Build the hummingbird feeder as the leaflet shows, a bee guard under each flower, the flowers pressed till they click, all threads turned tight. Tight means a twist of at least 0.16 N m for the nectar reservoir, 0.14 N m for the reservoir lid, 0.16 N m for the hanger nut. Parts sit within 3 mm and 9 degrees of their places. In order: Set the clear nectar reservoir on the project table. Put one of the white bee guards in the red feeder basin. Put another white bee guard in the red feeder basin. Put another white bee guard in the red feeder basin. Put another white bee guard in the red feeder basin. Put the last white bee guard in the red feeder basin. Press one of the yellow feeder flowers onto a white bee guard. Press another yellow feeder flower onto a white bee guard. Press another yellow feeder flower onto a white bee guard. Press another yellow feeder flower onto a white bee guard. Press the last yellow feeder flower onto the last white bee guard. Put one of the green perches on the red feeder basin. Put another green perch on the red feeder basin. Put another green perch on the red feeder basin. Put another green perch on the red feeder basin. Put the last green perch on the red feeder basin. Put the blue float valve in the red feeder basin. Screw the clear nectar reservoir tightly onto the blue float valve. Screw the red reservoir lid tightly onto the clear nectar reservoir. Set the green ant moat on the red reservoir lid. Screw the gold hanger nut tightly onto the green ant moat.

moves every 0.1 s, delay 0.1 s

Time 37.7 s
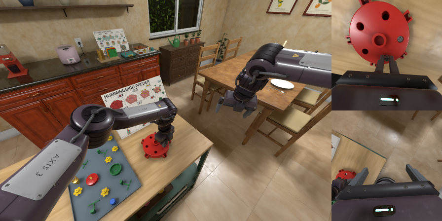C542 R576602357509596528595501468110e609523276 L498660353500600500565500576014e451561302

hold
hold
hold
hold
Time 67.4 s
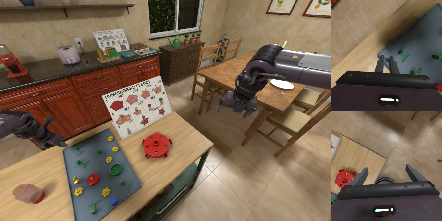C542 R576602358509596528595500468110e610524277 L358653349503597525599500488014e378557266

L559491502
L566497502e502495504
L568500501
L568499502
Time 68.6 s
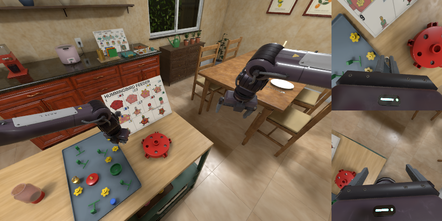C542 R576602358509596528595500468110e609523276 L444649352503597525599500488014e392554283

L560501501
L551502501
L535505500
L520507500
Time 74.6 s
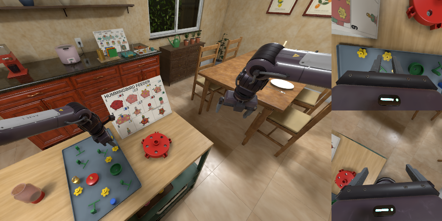C542 R576601358509596528595501468110e610523276 L425654353520597516563500422030e387553278

hold
L500502498
L501506498
L502511498
L502515498500501501500e507506508
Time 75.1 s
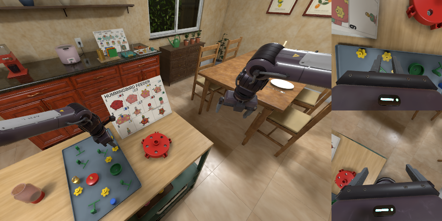C542 R576601358509596528595501468110e610523277 L425656352520597515563500422030e387553279

L500517498e508505508
L500515499501500500480
L500511499
L500507498
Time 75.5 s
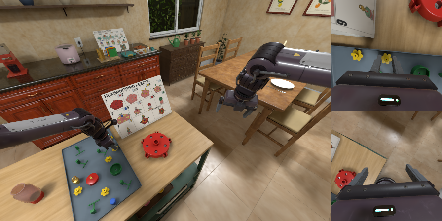C542 R576601358509596528595501468110e609523276 L425662352519597516563500422030e389555280

hold
L500500499
hold
hold
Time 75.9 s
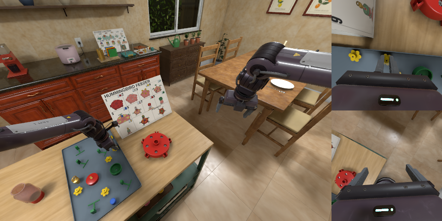C542 R576601358509596528595501468110e610523276 L426664352519597516563500422014e389556281

L500492499500500500495
L501482499
L506470501499500500500
L515463503
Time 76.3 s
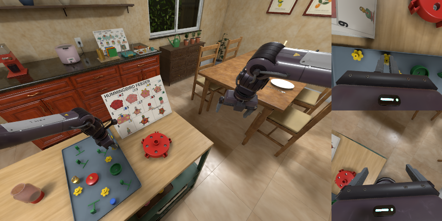C542 R576601358509596528595501468110e610523276 L426659352519597516563500422014e389555280

L529470506
L542482509500500500500
L553492513
L559498515
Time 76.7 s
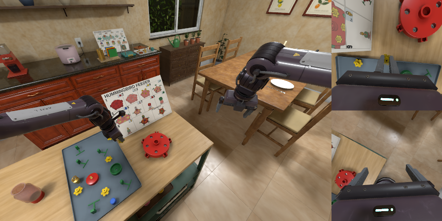C542 R576601358509596528595501468110e610523277 L441648356519597515563500422014e393550284

L561499515
L561499514
L560499514
L559499514
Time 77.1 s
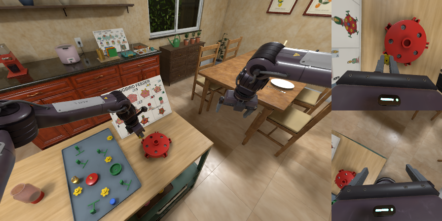C542 R576601357509596528595501468110e609523276 L468648363519597515563499422014e410552295

L554500513
L546502510
L531505507
L518507504
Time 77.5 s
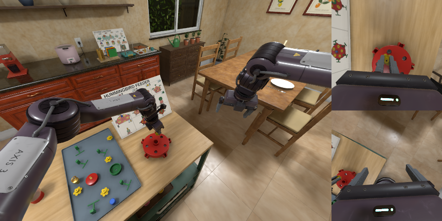C542 R576601357509596528595501468110e609523276 L491649368519597515562500422014e431555302

L507507500
L500504499
hold
L499500498
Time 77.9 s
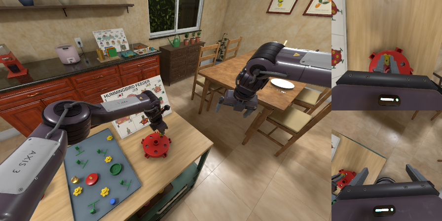C542 R576601357509596528595501468110e609523276 L494652369519597515563500422014e438558303

hold
hold
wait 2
L498499498
L497499498
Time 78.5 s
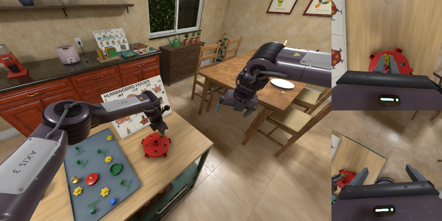C542 R576601357509596528595501468110e609523276 L494652369519597515563500422014e437558303

hold
hold
hold
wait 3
L500501498
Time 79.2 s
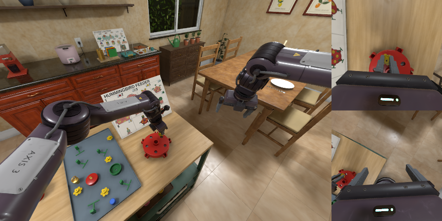C542 R576601357509596528595501468110e609523276 L493652369519597515563500422014e437558302

L500503498
L500507498501499500500
L500511498
L500512498
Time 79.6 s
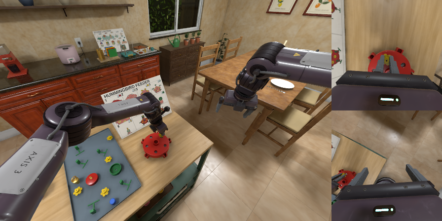C542 R576601357509596528595501468110e609523276 L494655369519597516563500422014e437559302

L499511499
L499511499
L500510499
L500512499
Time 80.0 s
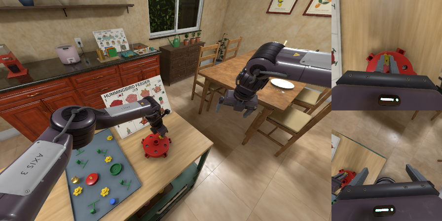C542 R576601358509596528595501468110e609523277 L494659370519597516563500423014e439562303

L500515499
L500516499
hold
hold
